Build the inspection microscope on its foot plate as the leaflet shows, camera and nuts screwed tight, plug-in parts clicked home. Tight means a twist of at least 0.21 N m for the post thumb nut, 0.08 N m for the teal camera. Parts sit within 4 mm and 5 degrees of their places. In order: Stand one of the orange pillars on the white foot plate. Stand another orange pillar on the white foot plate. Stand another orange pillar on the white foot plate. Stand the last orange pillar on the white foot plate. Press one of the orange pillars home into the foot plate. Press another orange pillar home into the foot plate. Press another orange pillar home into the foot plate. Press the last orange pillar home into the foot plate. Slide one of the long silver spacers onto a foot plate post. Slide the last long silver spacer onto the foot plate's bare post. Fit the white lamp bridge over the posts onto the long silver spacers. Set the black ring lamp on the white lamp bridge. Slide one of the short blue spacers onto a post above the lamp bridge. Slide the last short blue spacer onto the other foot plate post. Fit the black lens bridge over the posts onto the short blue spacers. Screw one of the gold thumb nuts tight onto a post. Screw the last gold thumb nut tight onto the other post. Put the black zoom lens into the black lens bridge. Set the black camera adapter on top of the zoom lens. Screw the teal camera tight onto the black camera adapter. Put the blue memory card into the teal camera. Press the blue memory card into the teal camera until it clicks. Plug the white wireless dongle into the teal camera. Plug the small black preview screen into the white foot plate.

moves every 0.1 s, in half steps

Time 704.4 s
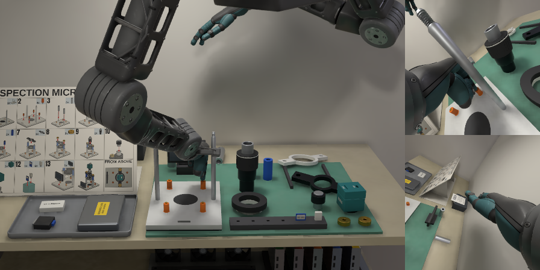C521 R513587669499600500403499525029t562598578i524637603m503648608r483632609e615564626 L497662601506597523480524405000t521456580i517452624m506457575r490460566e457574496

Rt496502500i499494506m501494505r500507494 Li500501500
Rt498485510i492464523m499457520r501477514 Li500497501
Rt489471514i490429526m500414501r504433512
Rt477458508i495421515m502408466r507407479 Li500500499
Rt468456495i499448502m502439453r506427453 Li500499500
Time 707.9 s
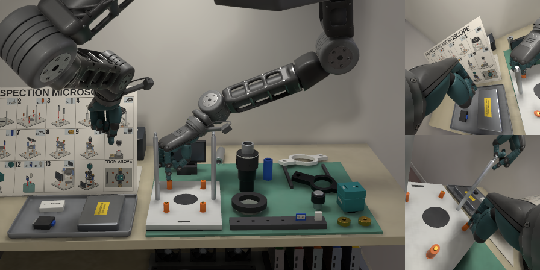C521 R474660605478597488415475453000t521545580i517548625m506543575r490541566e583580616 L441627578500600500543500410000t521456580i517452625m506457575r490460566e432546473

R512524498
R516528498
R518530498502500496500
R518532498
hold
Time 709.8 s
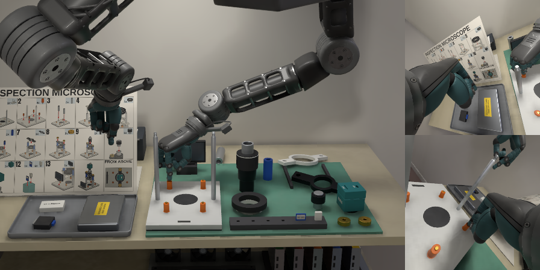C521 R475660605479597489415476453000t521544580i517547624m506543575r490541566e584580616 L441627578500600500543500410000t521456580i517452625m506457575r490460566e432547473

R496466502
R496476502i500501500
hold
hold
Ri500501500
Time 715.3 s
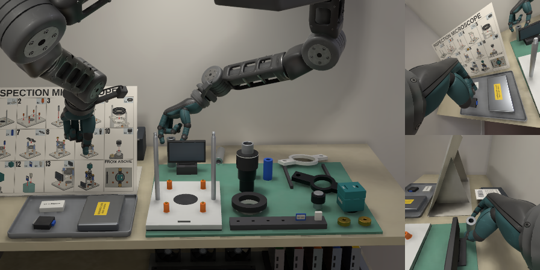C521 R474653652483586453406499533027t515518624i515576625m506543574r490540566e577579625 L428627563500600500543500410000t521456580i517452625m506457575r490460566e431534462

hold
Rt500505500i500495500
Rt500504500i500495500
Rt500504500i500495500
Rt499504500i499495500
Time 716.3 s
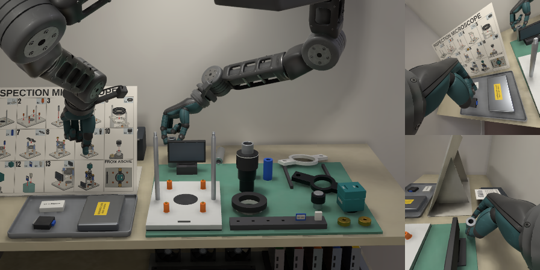C521 R474652652483586453406499533012t515527625i515564626m506543574r490540566e577579625 L428627563500600500543500410000t521456580i517452625m506457575r490460566e431534462

Rt501515496i502485495m500500497r500500497
Rt501516495i502485495
Rt502518495i503484495m500500497r500500497
R500496500t501517495m500500497r500500497
R500478500m500500497
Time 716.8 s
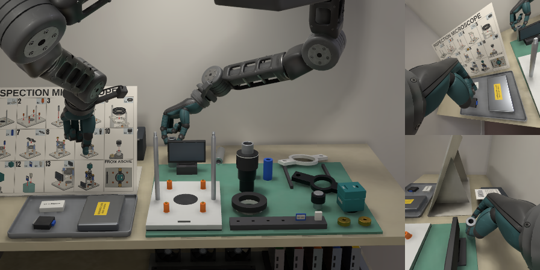C521 R474652652483586453406499533010t515529624i516563626m506544570r490541562e577579625 L428627563500600500543500410000t521456580i517452625m506457575r490460566e431534462

R500454500m500500497r500500497
R500428500500498500500e526498499
R498408498500494500500m500500497r500501497
R498394494500490500500
R498388494500490500500m500500497r500501498
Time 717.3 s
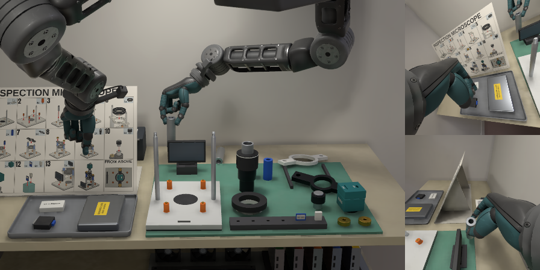C521 R474637651484586452405499531010t515529624i516563626m506544566r490541558e583578626 L428627563500600500543500410000t521456580i517452625m506457575r490460566e431534462

R498386494500490500500
R498388490500490500500
R496392478500488500500t502517495m500501498r500501499
R493398460498488500500
R491416436498488500500
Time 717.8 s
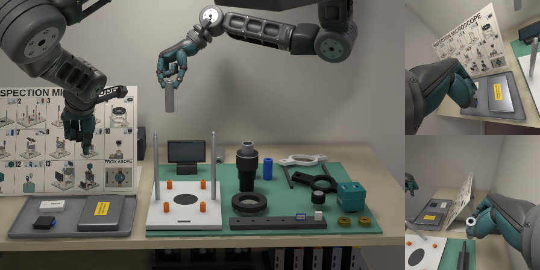C521 R474606646489587452402499521010t515529624i516563626m506545563r490542556e586575632 L428627563500600500543500410000t521456580i517452625m506457575r490460566e431534462

R490438414498488500500
R488464398500488500500e491512472
R488482390500488502500
R486494388498490500500
R488500388498490500500
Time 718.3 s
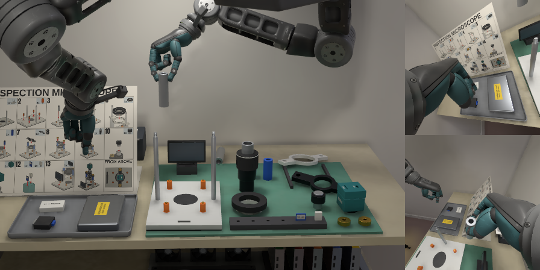C521 R471597620494587450401499511010t515529624i516563626m506545563r490543556e584577626 L428627563500600500543500410000t521456580i517452625m506457575r490460566e431534462

R486500388500490500500
R488500388500490500500
R486500394500492500500
R488502404498492500500e483510454
R493512432
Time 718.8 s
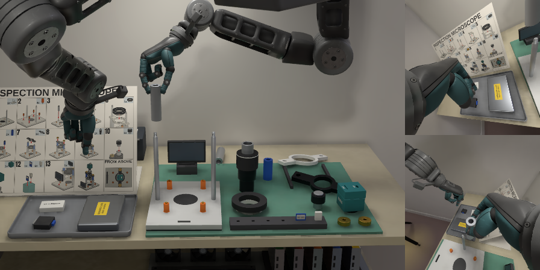C521 R468597593498587450400500503010t515529624i516563626m506545563r490543556e580580616 L428627563500600500543500410000t521456580i517452625m506457575r490460566e431534462

R497522464500496500500
R500520490
R500508498
hold
R500500500
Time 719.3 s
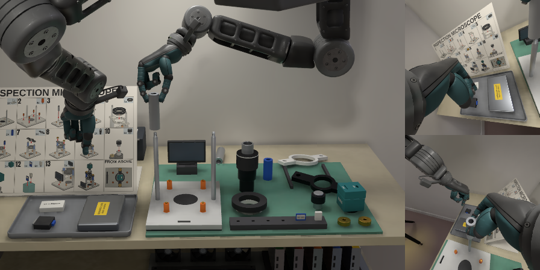C521 R467601588499587450400500501010t515529624i516563626m506545563r490543556e580581613 L428627563500600500543500410000t521456580i517452625m506457575r490460566e431534462

hold
hold
R500502500
R500504500
R500508500
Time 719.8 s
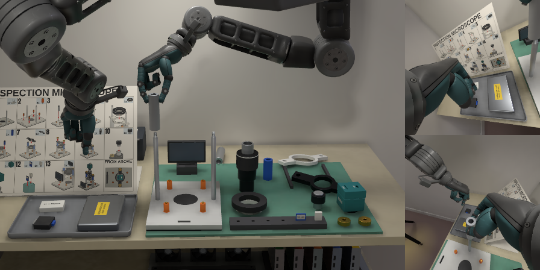C521 R467601588499587450400500501010t515529624i516563626m506545563r490543556e580581613 L428627563500600500543500410000t521456580i517452625m506457575r490460566e431534462

R500510500
R500512500
R500512500
R500512500
R500510500
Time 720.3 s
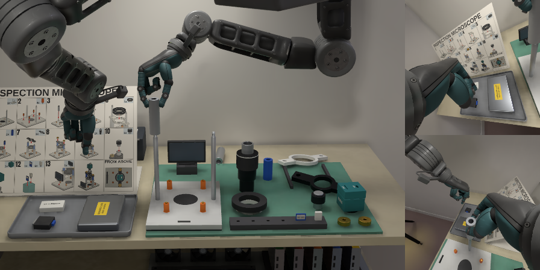C521 R467604588499587450400500501010t515529624i516563626m506545563r490543556e581581613 L428627563500600500543500410000t521456580i517452625m506457575r490460566e431534462

R500510500
R500512500
R500512500t503516495
R500512500
R500508500
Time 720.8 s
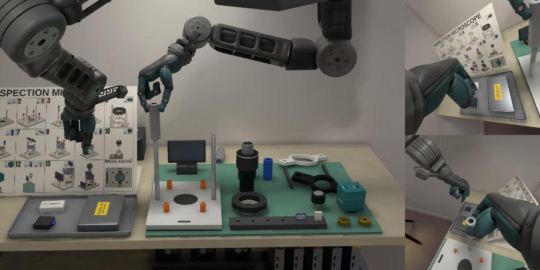C521 R467607588499587450400500501010t516529624i516563626m506545563r490543556e581581613 L428627563500600500543500410000t521456580i517452625m506457575r490460566e431534462

hold
hold
hold
R500526500
R500554500
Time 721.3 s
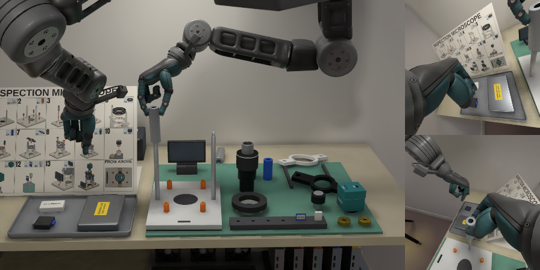C521 R467611588499587450400500501010t517529624i516563626m506545563r490543556e582581613 L428627563500600500543500410000t521456580i517452625m506457575r490460566e431534462

R502580500
R500588500
R500596500
R500596500t500516496
R500594500
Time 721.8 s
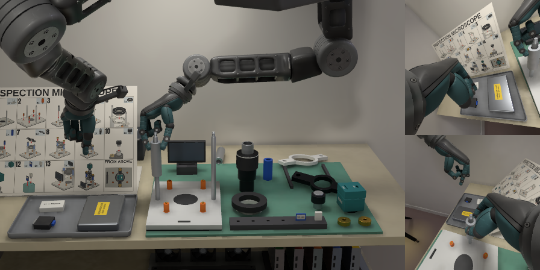C521 R467634588499586450400500501010t516529624i516563626m506545563r490543556e581581612 L428627563500600500543500410000t521456580i517452625m506457575r490460566e431534462

R500588500e484504492
R500570500e484504492
R500550500
R500530500
R500520500
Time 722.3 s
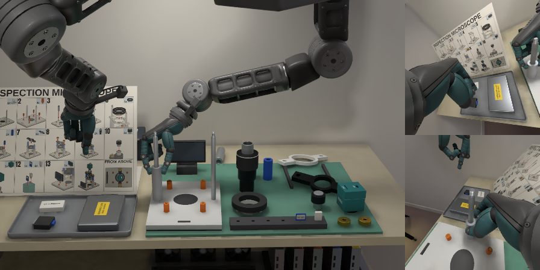C521 R467649588499587450400500502010t516529625i516563626m506545563r490543556e578581611 L428627563500600500543500410000t521456580i517452625m506457575r490460566e431534462

R500510500
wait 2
Rt500512496i501488496
Rt500504499i500496499
Rt500499500i500501500
Rt500497500i500503500
Rt500495500i500505500
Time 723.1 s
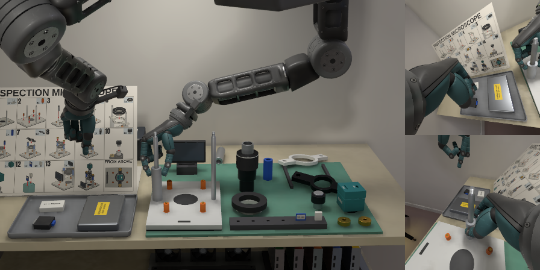C521 R467649588499587450400500502014t516526625i516565626m506545563r490543556e578581611 L428627563500600500543500410000t521456580i517452625m506457575r490460566e431534462

Rt499488500i500513500m500499505r500498504
Rt499492500i500511500m500499506r500499505
Ri500507500m500501507r500499505
Rm500500506r500499506
Rt500501500m500500505r500499505
